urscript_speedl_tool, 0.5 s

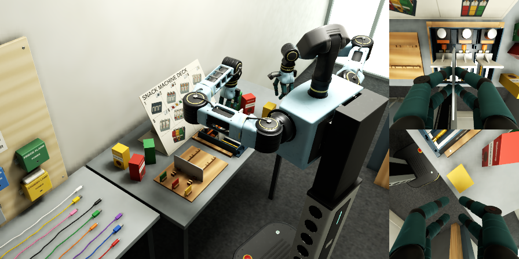R 425 983 1489, 0 100 0, -32 0 95, 16, tips 18 -16 131, 19 16 131, -19 16 131, -19 -16 131. L 156 975 1349, 0 100 -1, 60 1 80, 0, tips 19 6 130, 19 -8 131, -19 -8 130, -19 6 130. Base. Camera 1948, 0 63 78, 100 -1 0

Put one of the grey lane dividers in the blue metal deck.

speedl(in_tool([0.001, 0.000, 0.000, 0.00, 0.00, 0.00]), a=5) # right
rq_move(218) # right
set_thumb([0.000, 0.000, 0.000]) # right
set_index([0.000, 0.000, 0.000]) # right
set_middle([0.000, 0.000, 0.000]) # right
set_ring([0.000, 0.000, 0.000]) # right
speedl(in_tool([0.000, 0.001, 0.083, 0.00, 0.00, 0.00]), a=5) # left
rq_move(254) # left
set_thumb([0.000, 0.003, 0.004]) # left
set_index([0.000, 0.000, 0.000]) # left
set_middle([0.000, 0.000, 0.000]) # left
set_ring([0.000, 0.000, 0.002]) # left
set_base([0.000, 0.000, 0.000])
